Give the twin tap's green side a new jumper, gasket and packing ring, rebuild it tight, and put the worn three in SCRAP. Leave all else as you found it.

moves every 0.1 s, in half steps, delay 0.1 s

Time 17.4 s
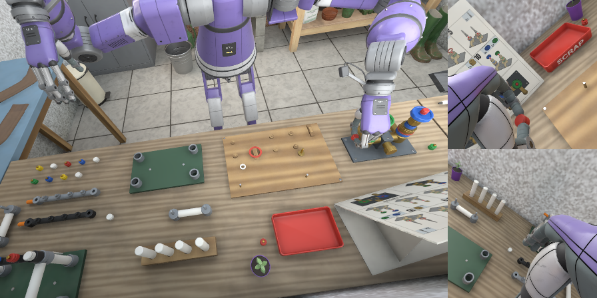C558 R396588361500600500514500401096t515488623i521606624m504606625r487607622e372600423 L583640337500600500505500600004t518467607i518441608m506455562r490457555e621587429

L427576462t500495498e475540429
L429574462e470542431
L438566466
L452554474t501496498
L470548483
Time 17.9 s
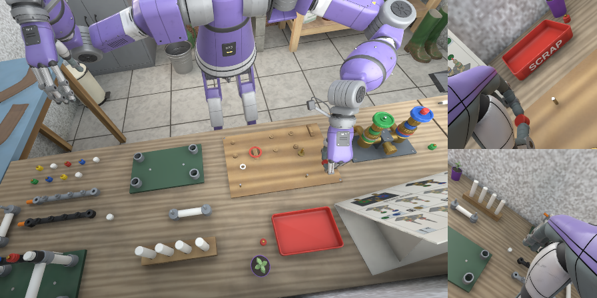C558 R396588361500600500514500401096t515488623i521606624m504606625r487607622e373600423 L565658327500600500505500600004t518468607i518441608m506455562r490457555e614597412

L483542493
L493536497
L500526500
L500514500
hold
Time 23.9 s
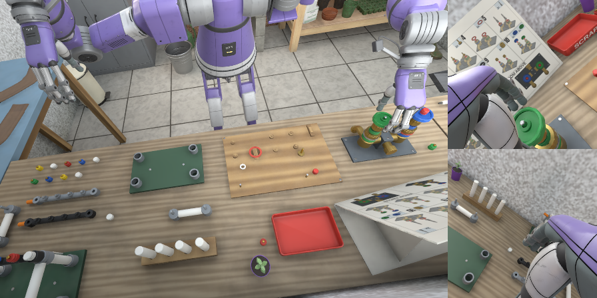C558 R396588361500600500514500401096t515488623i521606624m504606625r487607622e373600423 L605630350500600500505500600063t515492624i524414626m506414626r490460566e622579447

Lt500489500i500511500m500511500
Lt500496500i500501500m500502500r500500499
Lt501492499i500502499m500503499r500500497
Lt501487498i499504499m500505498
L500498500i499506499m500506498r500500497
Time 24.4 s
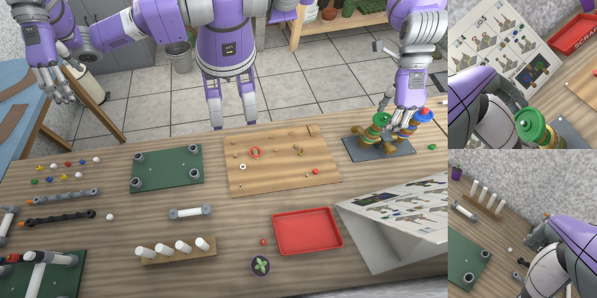C558 R396588361500600500514500401096t515488623i521606624m504606625r487607622e373600423 L605630350500600500505500600049t515485624i524420625m506421626r490460565e622579447

L500486500t500488498i499507499m500508498r500500497
L500470500r500500497
L500462500i500507500r500500497
L500460500m500507499r500499497
L500460500
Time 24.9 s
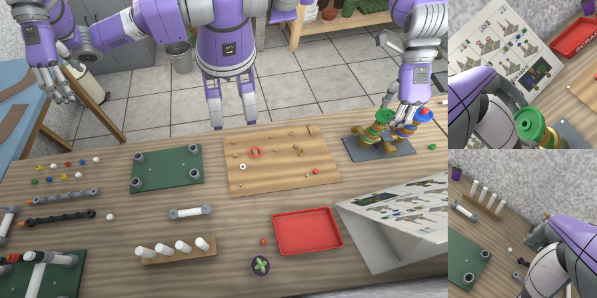C558 R396588361500600500514500401096t515488623i521606624m504606625r487607622e373600423 L605625350500600500505500600047t515484624i524421625m506422625r490460560e622578447

L496460498r500499498
L480470496
L457490493i499506499r500499498
L438526492
L428558492
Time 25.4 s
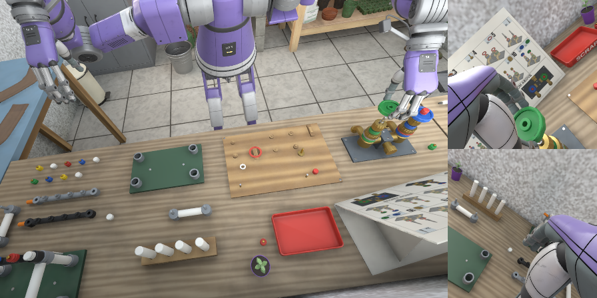C558 R396588361500600500514500401096t515488623i521606624m504606625r487607622e373600423 L601617349500600500505500600047t515484624i524422625m506422625r490458557e622578445

L421576492
L422578490
L420580489e497522449
L422578490e494526446
L430574491500500500500
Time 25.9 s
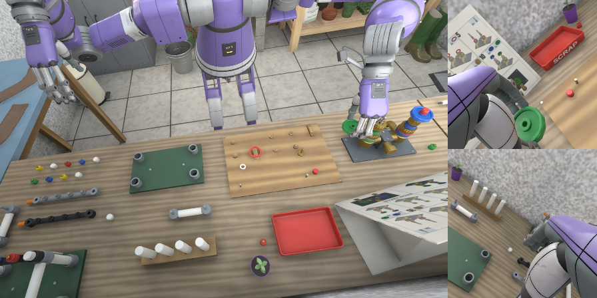C558 R396588361500600500514500401096t515488623i521606624m504606625r487607622e373600423 L582635346500600500505500600047t515484624i524422625m506422625r490458556e622584436

L444576494
L465574496
L481574499
L494564500
L500552500
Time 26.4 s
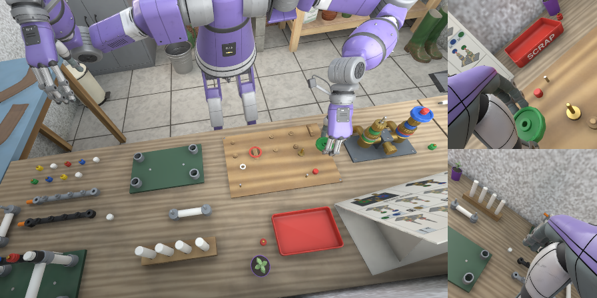C558 R396588361500600500514500401096t515488623i521606624m504606625r487607622e372600423 L569654345500600500505500600047t515484624i524422625m506422625r490458556e619592426

L500538500
L500528500
L500516500
hold
hold
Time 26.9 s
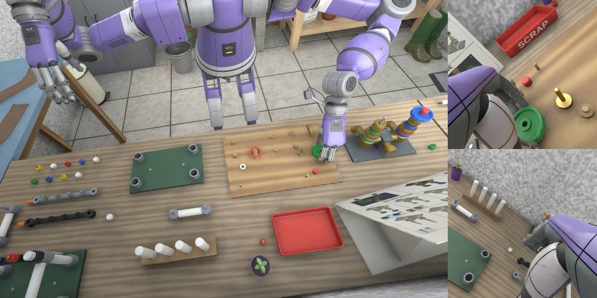C558 R396588361500600500514500401096t515488623i521606624m504606625r487607622e372600423 L569663345500600500505500600047t515484624i524422625m506422625r490458556e619596425

hold
Lt501493500i500503500m500503500
Lt499500500i500501500m500501500
Lt500501500i500499500m500499500
L500496500t500501500i500498500m500498500
L500478500t500501500i500497500m500497500
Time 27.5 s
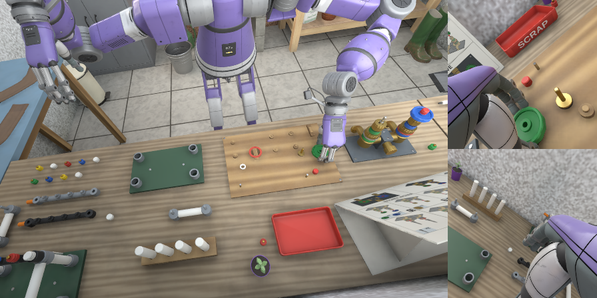C558 R396588361500600500514500401096t515488623i521606624m504606625r487607622e372600423 L569663345500600500505500600049t514485624i524421625m506422626r490458556e619596425

L500458500t500502500i500497500m500497500
L500442500t500503500i500497500m500497500r500501502
L502434501500502500500r500501505
L506424500500512500500t501502500r500502506
L514422502500528500500r500501506
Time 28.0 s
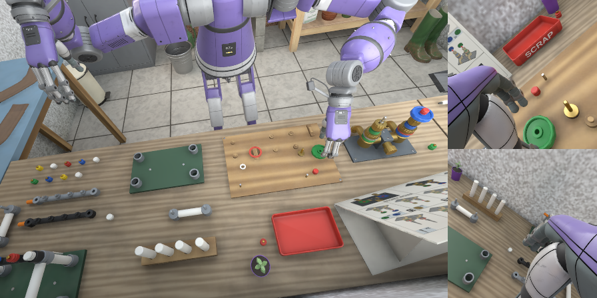C558 R396588361500600500514500401096t515488623i521606624m504606625r487607622e372600423 L569653345500600500505500600056t514489624i524417625m506417625r490459558e620592426

L524434504503552499500r500500505
L533450505502570501500
L537458504500578500500
L539462505500582500500
L537464504500584500500
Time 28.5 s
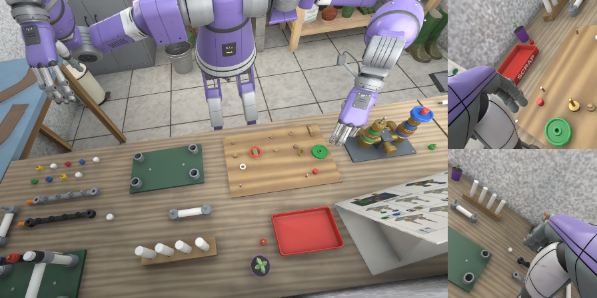C558 R396588361500600500514500401096t515488623i521606624m504606625r487607622e372600423 L576637346500600501549499587057t515489624i524417625m506417625r490459566e621585432

L539464505501592503500e494500461
L545462506502606501500e488500435
L552456506500618500500
L552456506500620500500
L549458507502610501500
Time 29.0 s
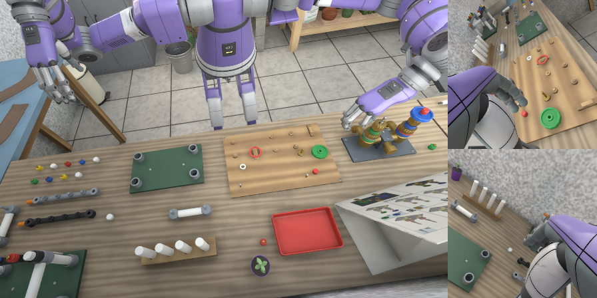C558 R396588361500600500514500401096t515488623i521606624m504606625r487607622e373600423 L587627347500600500598500520057t515489624i524417625m506417625r490459566e619585421

L536468506503584499500
L526478506502562496500
L522484505502552496500e483468463
L521484502502550496500e484440470
L521482502501548498500e484418476
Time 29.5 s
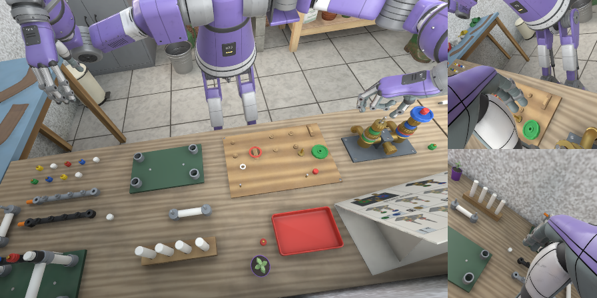C558 R396588361500600500514500401096t515488623i521606624m504606625r487607622e372600423 L596619349499600500587501451057t515489624i524417625m506417625r490459566e613583404

L523484503501550498500e478410476
Re500500500 L526486504501552498500e471418475
L526484504501554498500e466426477
L526488504501554498500e468438478
L526514506501550498500e480470485
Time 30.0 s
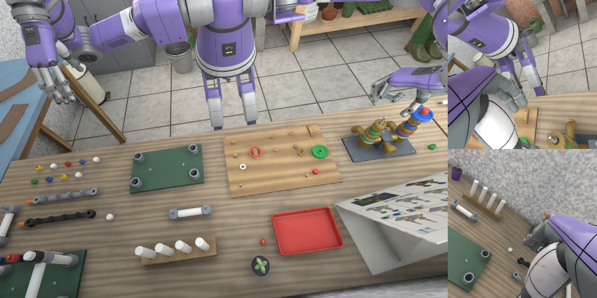C558 R396588361500600500514500401096t515488623i521606624m504606625r487607622e372600423 L602615349500600500557500418057t515489624i524417625m506417625r490459566e607562398

L522544505500546500500e496510488
L516570504503528499500
L506568500500512500500
L500564500
L500560500
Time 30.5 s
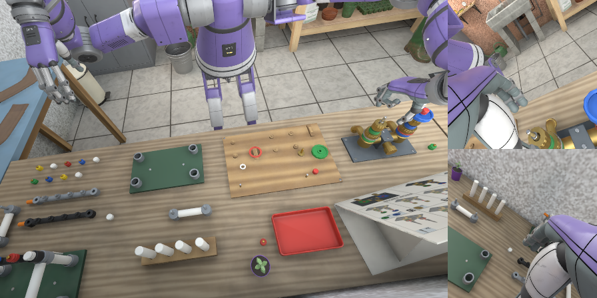C558 R396588361500600500514500401096t515488623i521606624m504606625r487607622e372600422 L606625350500600500529500404057t515489624i524417625m506417625r490459566e605563395

L500546500
L500532500
L500518500
hold
hold
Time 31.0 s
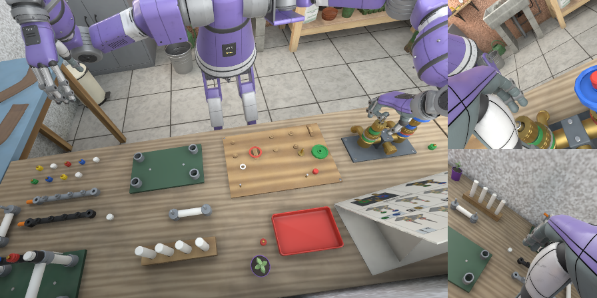C558 R396588361500600500514500401096t515488623i521606624m504606625r487607622e372600422 L606636350500600500529500404057t515489624i524417625m506417625r490459566e605568394

hold
L498500495
L495500491
hold
L499498497
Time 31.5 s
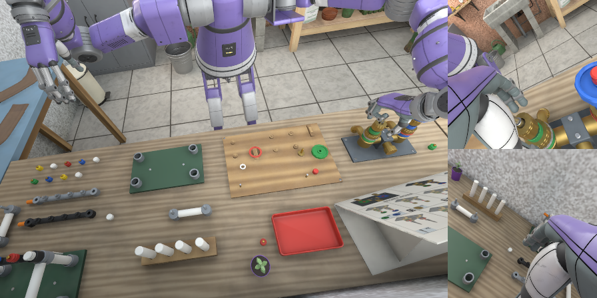C558 R396588361500600500514500401096t515488623i521606624m504606625r487607622e372600422 L606636349500600500529500404057t515489624i524417625m506417625r490459566e605569393

hold
hold
Lt500497500i500503500m500503500
Lt500491500i500508500m500509500
Lt500488500i500512500m500512500
Lt500489500i500512500m500512500
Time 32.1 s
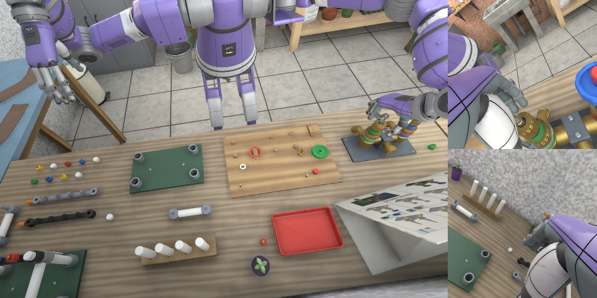C558 R396588361500600500514500401096t515488623i521606624m504606625r487607622e372600422 L606636349500600500529500404051t515486624i524420625m506421626r490459566e604569393

Lt500490500i500512500m500511500
Lt500492500i500505500m500502500
Lt500497500i500501500m500499499
Li499503499m500504498
Lt500494498i499507498m500508498r500500499
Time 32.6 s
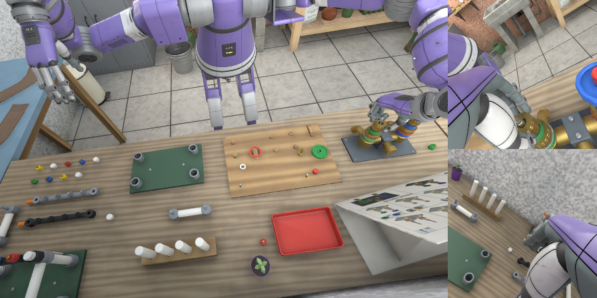C558 R396588361500600500514500401096t515488623i521606624m504606625r487607622e372600422 L606636349500600500529500404027t515473625i524432626m506430626r490459566e604569393

Lt501491497i499509498m500510498r500500497
Lt501489497
L501500498500498500500t501488497i499508498m500509497r500500497
L501500498500488500500t501486496i499509498r500500497
L501500498498450499500
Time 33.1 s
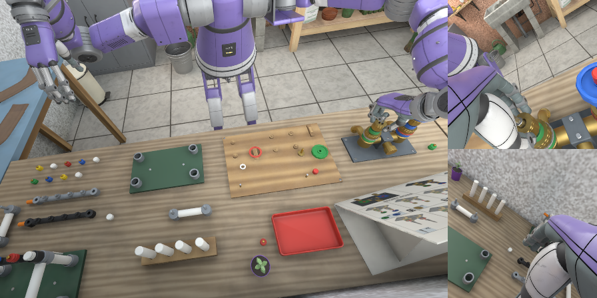C558 R396588361500600500514500401096t515488623i521606624m504606625r487607622e372600422 L606636349500600500530500405024t515473624i524434625m506432626r490459562e605569393

L501500498498410499500m500509497r500499497
L503500499500386500500
L503500499500380500500
L501500498500378500500r500499497
L502500501497380501500
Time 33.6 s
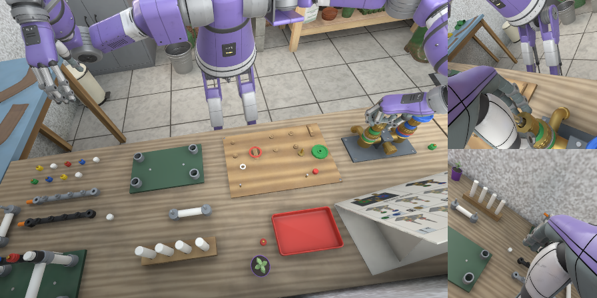C558 R396588361501600500514500401096t515488623i521606624m504606625r487607622e372600422 L606636349501600501591499458023t515472624i525434626m506432626r490458558e611572401

L503500499497382501500
L503500499497380501500
L501500498500380500500e528516617
L502500501500380500500
L502502501498390499500
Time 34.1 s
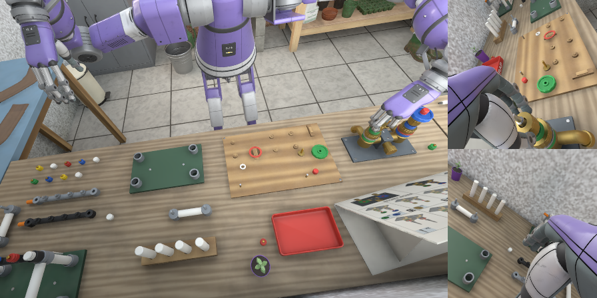C558 R396588361501600500514500401096t515488623i521606624m504606625r487607622e372600423 L605636350501600501583499555024t515472624i525434626m506433626r490458556e621576429

L500502500497396501500
L501500498497406501500
L501502498498408499500
L500500500498410499500
L500500500500406500500
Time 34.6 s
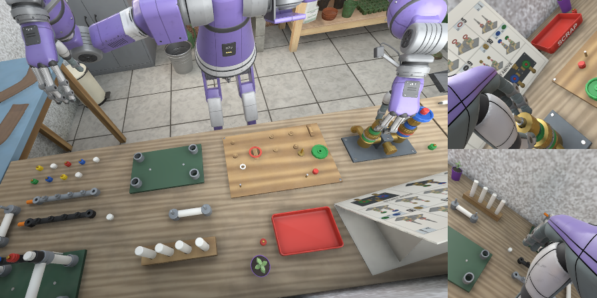C558 R396588361500600500514500401096t515488623i521606624m504606625r487607622e372600423 L605636350500600501512499599023t515473624i525435626m506433625r490458556e622581446

L501500498500402500500
L501500498500396500500
L501500498498388499500t503486496r500499500e499468422
L501500498498384499500e492456397
L502500496500382500500
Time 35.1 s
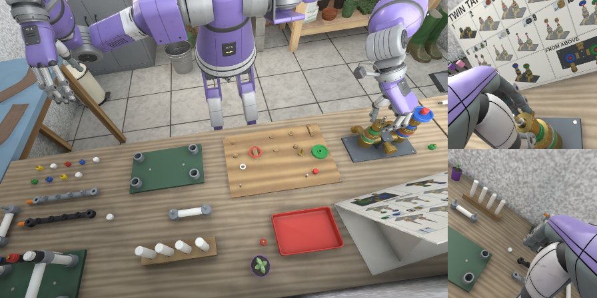C558 R396588361500600500514500401096t515488623i521606624m504606625r487607622e372600423 L605636349499600500430500571024t515473624i525435626m506433626r490457556e622578437

L501500498500380500500e471462380
L501500498500380500500
L501500498502384501500e460474397
L501500498502384501500t503484496i498507498m500506498
L501498498502382501500e460496423
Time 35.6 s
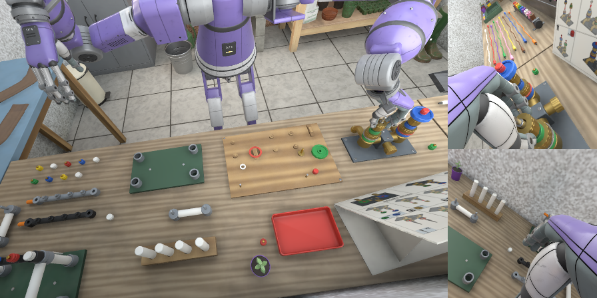C558 R396588361500600500514500401096t515488623i521606624m504606625r487607622e373600423 L605636349500600499403500477024t515474624i525436625m506434625r490457556e615570410

L501500498500380500500
L499500497500404500500e471502454
L499500497499448502500
hold
hold
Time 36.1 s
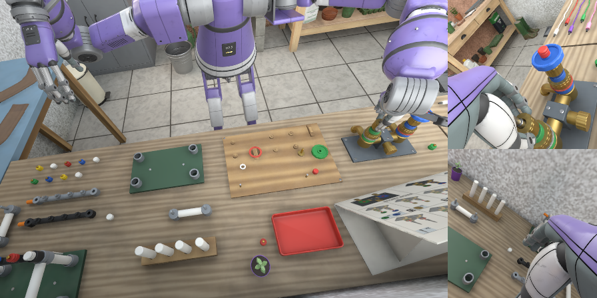C558 R396588361500600500514500401096t515488623i521606624m504606625r487607622e372600423 L605636349501600500444501417024t515473624i524435626m506433626r490457556e608569397

hold
hold
L501500498t503489498i499506498m500506498
L501500498500510500500t501496499i499502499m500502499
L501500498500548500500t500501500i500499500m500499500
L501500498500588500500t500501500i500499500m500499500e522486537
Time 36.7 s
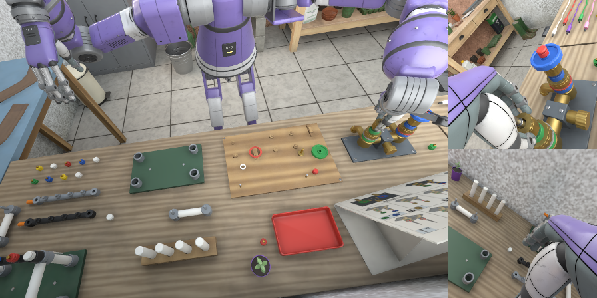C558 R396588361500600500514500401096t515488623i521606624m504606625r487607622e372600423 L605635349501600500439500421025t515473624i524434625m506432626r490457556e608569397

L500500500499612502500t500502500i500499500m500499500
L497500501500620500500t500502500i500498500m500498500
L497502503500618500500t500504500i500496500m500496500e539504583
L497502501500616500500
L499500502500618500500t500501500i500496500r500501503e539536611
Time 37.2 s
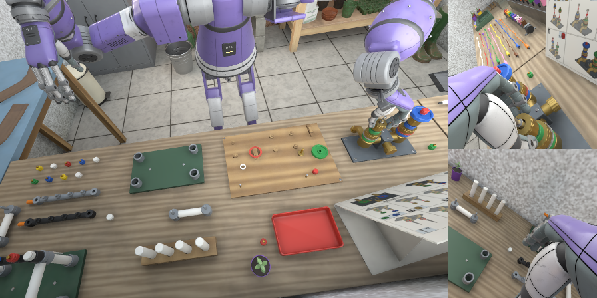C558 R396588361501600500514500401096t515488623i521606624m504606625r487607622e373600423 L605635349500600500400500507033t515477624i524430626m506428626r490457556e615568411

L501502503500616500500i500498500m500500499r500501505
L503500503500618500500r500501505
L501498503499616502500r500501505
L501500503499608502500r500501504
L504500502499600502500t500501500r500502504
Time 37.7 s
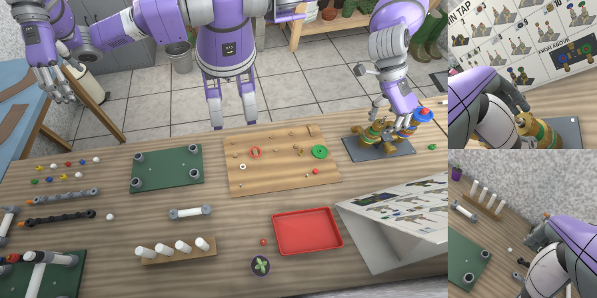C558 R396588361500600500514500401096t515488623i521606624m504606625r487607622e372600423 L605636349500600501454499589035t515478624i524428626m506428625r490458563e622578439

L504500500499592502500
L504502500499590502500
L504500500499590502500
L503500499500592500500
L503498499500594500500
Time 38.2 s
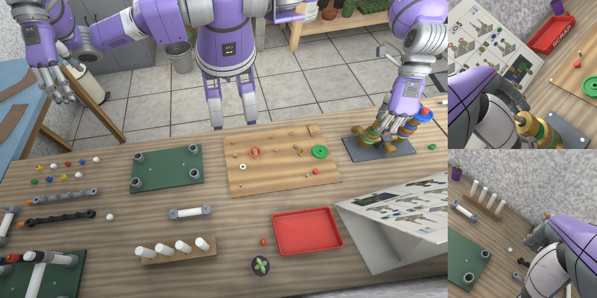C558 R396588361500600500514500401096t515488623i521606624m504606625r487607622e372600423 L605636350500600501525499597036t515479624i524428626m506428625r490460566e622581446

L501500498500598500500
L501500498499608502500
L499500497500614500500e486474397
L499500497500618500500
L499498497500618500500
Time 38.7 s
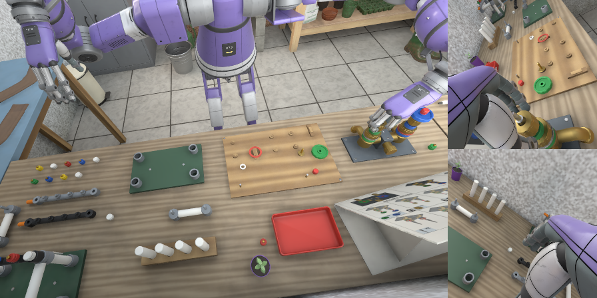C558 R396588361500600500514500401096t515488623i521606624m504606625r487607622e372600423 L606636349500600500595500531036t515479624i524428626m506428625r490460566e621576427

L498500499500620500500e458488386
L500500500501620498500
L501498498501616498500
L500500500503618499500e454490427
L500500500502620496500
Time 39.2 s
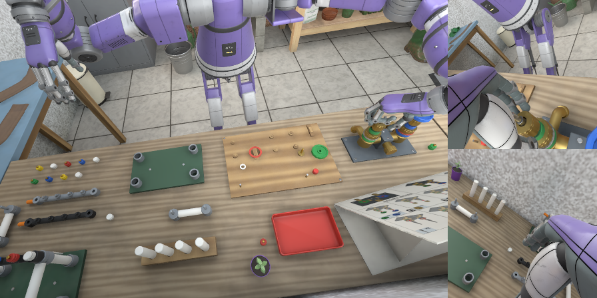C558 R396588361500600500514500401096t515488623i521606624m504606625r487607622e372600423 L606635349499600499575500434036t515479624i524428626m506428625r490460566e611574401

L500500500502598496500
L500500500501556498500
hold
hold
hold
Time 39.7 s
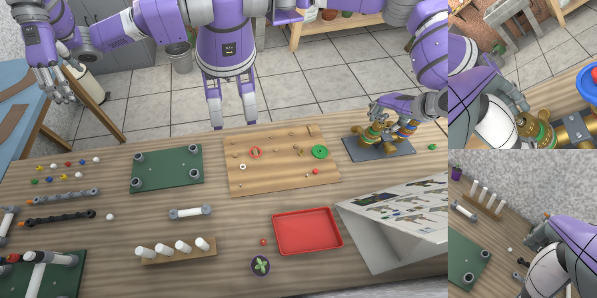C558 R396588361500600500514500401096t515488623i521606624m504606625r487607622e372600423 L606635349500600500529500404036t515479624i524428626m506428625r490460566e606572394

Lt500496500i499506500m500505500
hold
Lt500496500i500506500m500505500
Lt500496500i500501500m500499500
L501502498500498500500
L501502498500488500500t500501500i500502499m500501499e498494499
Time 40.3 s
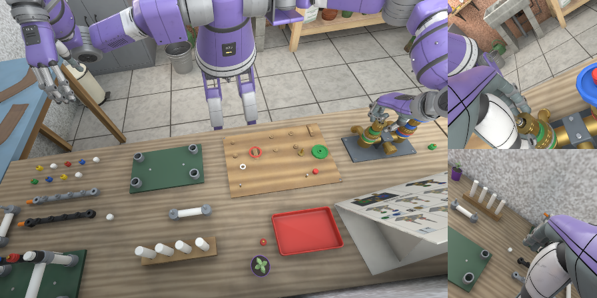C558 R396588361500600500514500401096t515488623i521606624m504606625r487607622e372600423 L606635349500600500529500404027t515474624i524432626m506431626r490460566e606572394

L500502500500450500500t500497499i499506499m500506499
L502500501500410500500t501490497i499509498m500508498r500500497
L502500501500388500500t501485496i498510497m500508497e532510548
L502500501500384500500r500500497
L502498501498382499500t502487497r500500497
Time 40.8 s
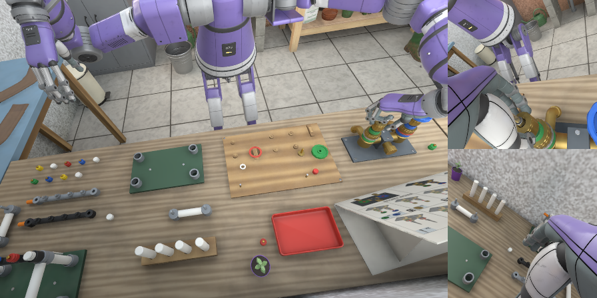C558 R396588361500600500514500401096t515488623i521606624m504606625r487607622e372600423 L606636349500600500566500425024t515472624i524433626m506432625r490460564e609573398

L502498501498380499500m500507498e548502604
L500498500499380502500r500500497
L500500500499382502500i499510498m500508498r500499497
L500500500497382501500
L500500500498384499500
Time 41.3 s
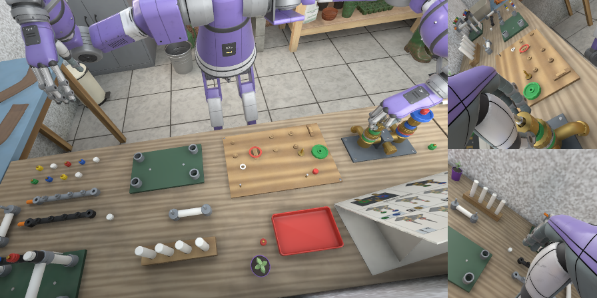C558 R396588361500600500514500401096t515488623i521606624m504606625r487607622e372600423 L606636350500600501596499529024t515472624i524433625m506432625r490460559e620575423

L500500500498390499500r500499498
L500500500498400499500
L500500500498408499500
L500500500498408499500r500499499
L500500500500408500500
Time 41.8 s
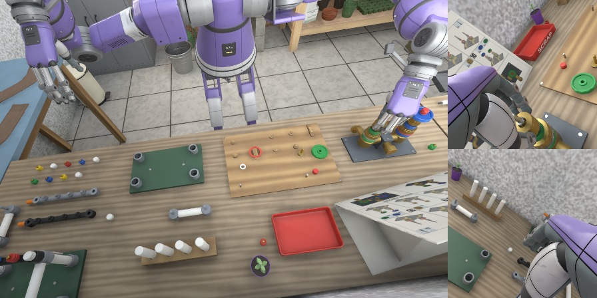C558 R396588361500600500514500401096t515488623i521606624m504606625r487607622e372600423 L605635350500600501535499594024t515472624i525434626m506433625r490458556e622581444

L501500498500408500500
L501500498498402499500
L501500498498396499500
Re499500502 L501500498498390499500e497466423
L501500498500386500500
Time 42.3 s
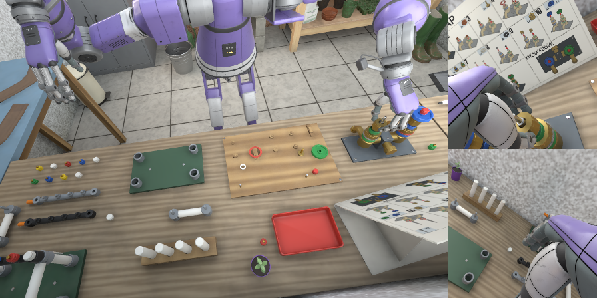C558 R396588361500600500514500401096t515488623i521606624m504606625r487607622e372600423 L605635350500600501453499588024t515472624i525434626m506433625r490457556e622580441

L503498497500384500500
L502500496500380500500e472462378
L501500498500380500500
L501500498501382498500e461480400
L501500498500380500500
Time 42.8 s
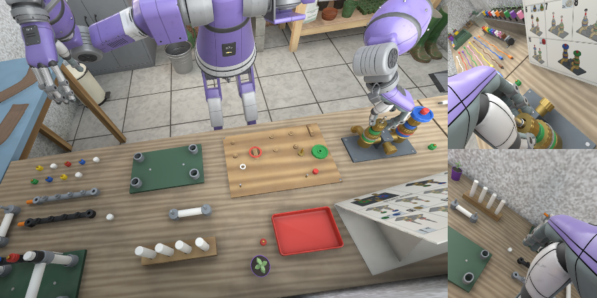C558 R396588361500600500514500401096t515488623i521606624m504606625r487607622e372600423 L605635349499600499400499508024t514473624i525435626m506433625r490457556e617571415

L501498498500380500500
L501500498502384501500t504485496i498507498m500505498r500499500e463496437
L501500498502408501500e471490456
L501498498500452500500
hold
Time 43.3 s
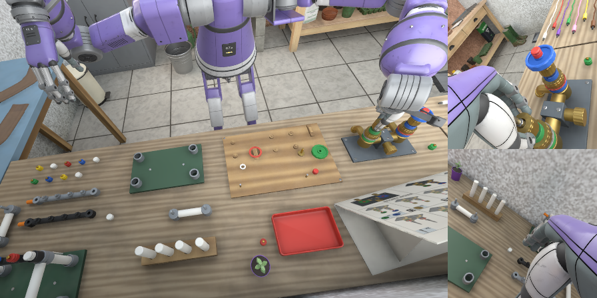C558 R396588361500600500514500401096t515488623i521606624m504606625r487607622e372600423 L605635349500600500439500421024t514473624i524435626m506432625r490457556e608569397

hold
hold
Lt502493499i499504499m500503499
L500500500500508500500t500501500i500501500m500501500
L500500500500548500500i500499500m500499500
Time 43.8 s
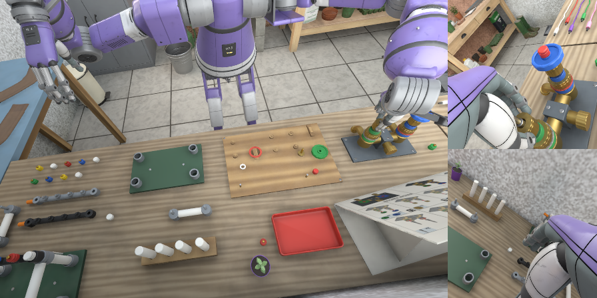C558 R396588361500600500514500401096t515488623i521606624m504606625r487607622e372600423 L605635349500600500443500418025t514473624i524434626m506432625r490456556e608569397

L500500500500590500500t500501500i500498500m500498500e523486540
L499500502500612500500t500502500i500498500m500498500
L499500502500618500500t500503500i500497500m500497500
L498502504500618500500t500503500i500497500m500498500e540508588
L497500501499618502500i500497500r500501501
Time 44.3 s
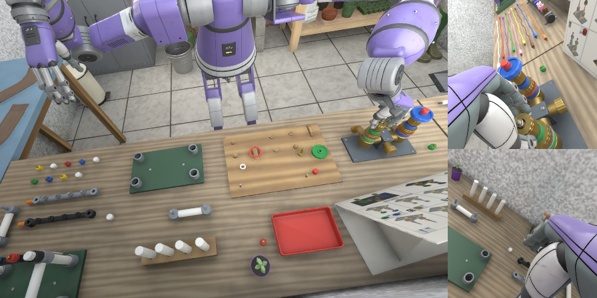C558 R396588361501600500514500401096t515488623i521606624m504606625r487607622e372600423 L605635349500600500401500485032t515477624i524431626m506429625r490456556e613568407

L499500502500618500500i500498500r500502505
L501500503500616500500r500503506
L501500503500618500500r500502507
L502500501500616500500r500501505
L504500502500606500500
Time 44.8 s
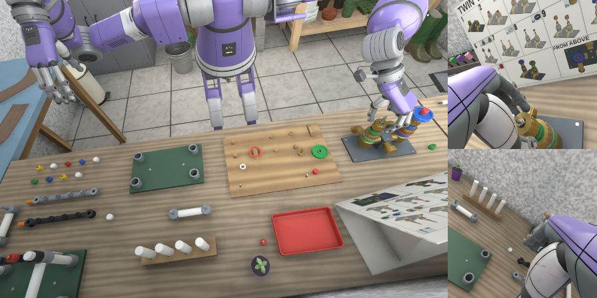C558 R396588361501600500514500401096t515488623i521606624m504606625r487607622e372600423 L605635349500600501438500578035t515478624i524428626m506428625r490460563e621576434

L504502502499598502500r500500502
L504500500499592502500
L504500500499592502500
L504500500499590502500
L503500499500590500500
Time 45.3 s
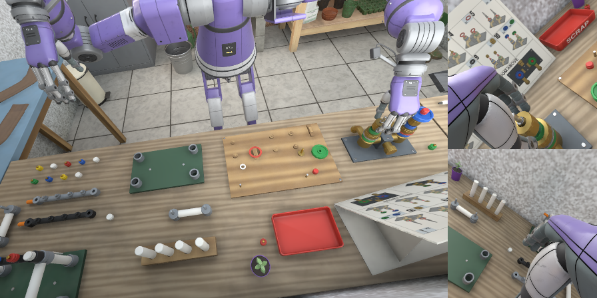C558 R396588361500600500514500401096t515488623i521606624m504606625r487607622e372600423 L605635350500600501518499598035t515478624i524428626m506428625r490460566e622582446

L503500499500592500500
L501500498500598500500
L501498498499608502500
L499498497500618500500e486474393
L499500497500618500500
